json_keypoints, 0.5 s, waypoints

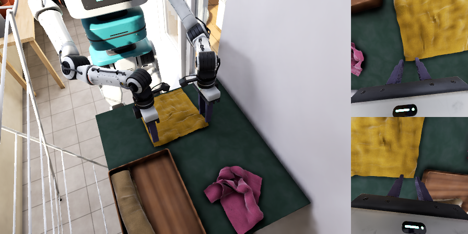R 588 -13 57, 17 0 -99, 98 2 17, 42. L 586 215 57, 14 0 -99, -99 -2 -14, 41. Base. Camera 1027 -73 784, -54 19 -82, 38 93 -3
{"right": {"points": [567.8, -13.1, 175.1, 557.8, -14.0, 51.6, 619.1, -12.7, 62.3]}, "left": {"points": [569.0, 215.4, 175.8, 555.9, 214.6, 52.7, 615.9, 215.7, 61.3]}, "base": [0.0, 0.0, 0.000]}

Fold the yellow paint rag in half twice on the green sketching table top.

{"right": {"points": [567.8, -13.2, 175.0, 557.7, -14.1, 51.5, 619.1, -12.8, 62.1]}, "left": {"points": [569.0, 215.5, 175.6, 555.8, 214.6, 52.6, 615.8, 215.7, 61.1]}, "base": [7.7, 0.0, 0.000]}
